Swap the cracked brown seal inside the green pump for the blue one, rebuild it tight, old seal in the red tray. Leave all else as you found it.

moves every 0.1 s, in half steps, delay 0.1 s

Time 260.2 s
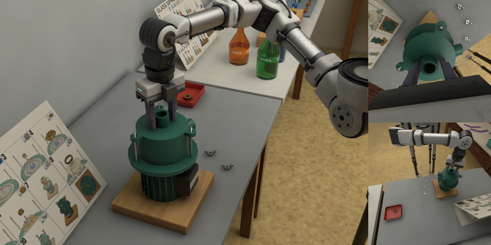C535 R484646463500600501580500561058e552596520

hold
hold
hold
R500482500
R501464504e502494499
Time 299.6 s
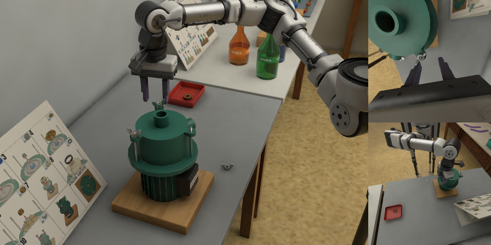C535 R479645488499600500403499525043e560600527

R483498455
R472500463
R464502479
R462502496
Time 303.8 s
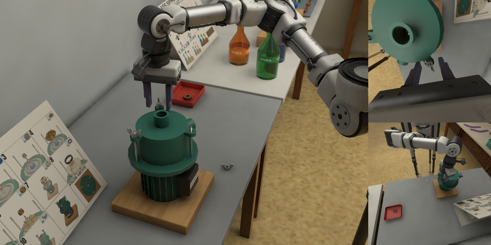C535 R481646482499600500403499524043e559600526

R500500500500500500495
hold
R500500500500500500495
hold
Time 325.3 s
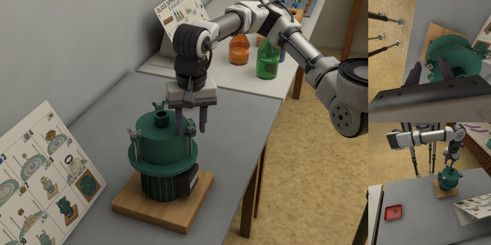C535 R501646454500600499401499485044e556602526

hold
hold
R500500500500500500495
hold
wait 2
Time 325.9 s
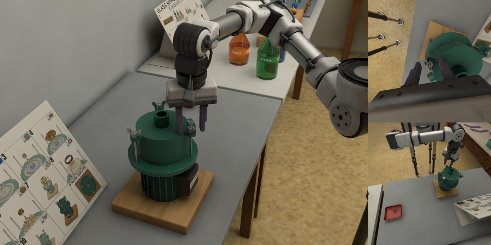C535 R501646455499600499401499485044e557603526

hold
R500500500500500500495
hold
R500500500500500500495
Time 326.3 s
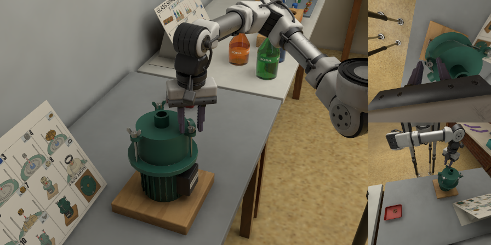C535 R501646455499600499401499485034e557603526

hold
R500500500500500500495
hold
R500500500500500500495
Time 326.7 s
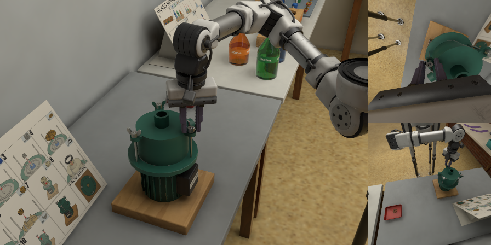C535 R501646455499600499401499485024e557603526

hold
R500500500500500500495
hold
R500500500500500500495
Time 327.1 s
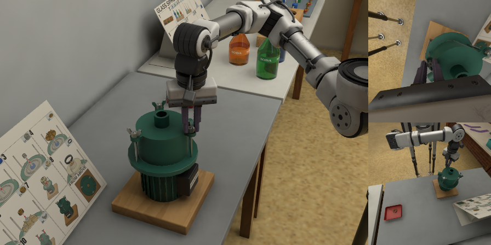C535 R501646455499600499401499485015e557603526

hold
R500500500500500500495
R500500500500506500500
R500500500500540500500
R500500500500576500500
R500500500500594500500e508482497
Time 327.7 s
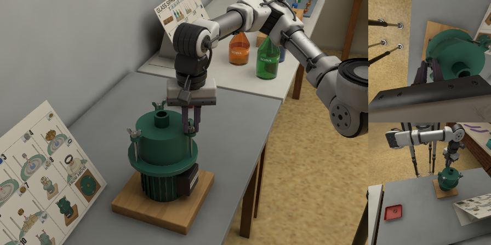C535 R501646455499600499400499504014e557601526

R500500500500596500500e503490498
R500500500500596500500e497504500
R500500500501598502500e502496499
R498500501501598502500e497502500
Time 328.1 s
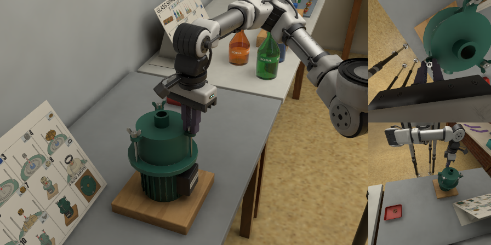C535 R501646455499600500427500569014e558598525

R498500501500598500500e500496500
R498500501500598500500e496506501
R498500501501592502500e499498498
R498500501501558502500
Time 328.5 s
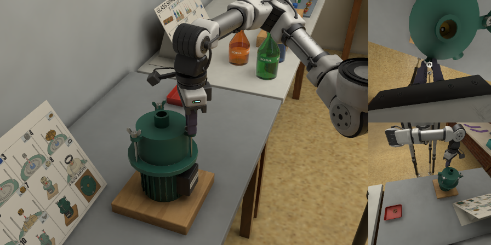C535 R501646455500600501490499599014e558599525

R498500501501524502500
hold
hold
R500500503500530500500e498506501
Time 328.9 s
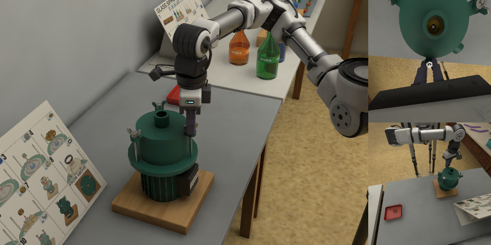C535 R501646455500600501507499600014e558598525

R500500503500554500500e497510502
R500500500500544500500
hold
hold
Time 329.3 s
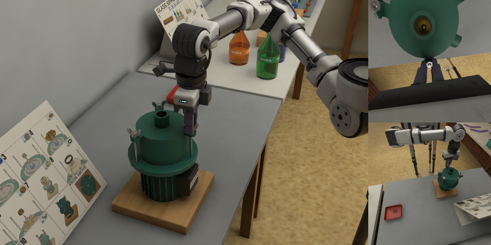C535 R501646455500600501532499595015e557599525

hold
R500500503501502502531
hold
hold
hold
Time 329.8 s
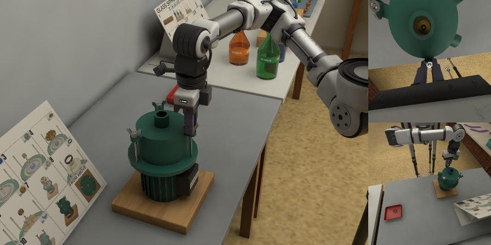C535 R501646455500600501533499595019e558599525

hold
hold
hold
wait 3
R500484500
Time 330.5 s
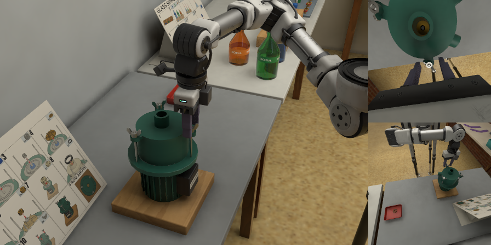C535 R501646455499600501533499594046e558598525

R500466500
R500442500
R503424500
R520416500e511472492
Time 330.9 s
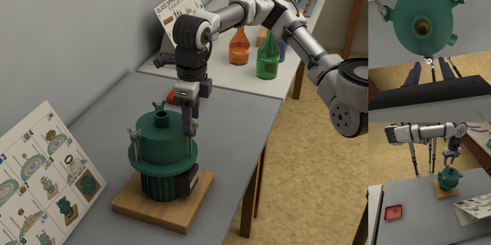C535 R501639455499600501533499594046e559595524

R542422499e523472498
R562446499e535480506
R570472497e542488513
R559490498
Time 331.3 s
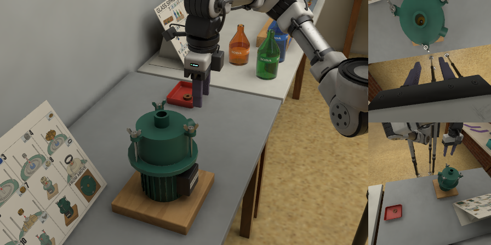C535 R510624455499600501533499594046e563590523

R540496500
R520498500
hold
hold
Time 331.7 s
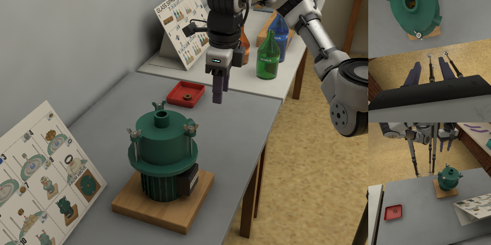C535 R519622455499600501533499594046e569589525

R500500500
hold
hold
hold
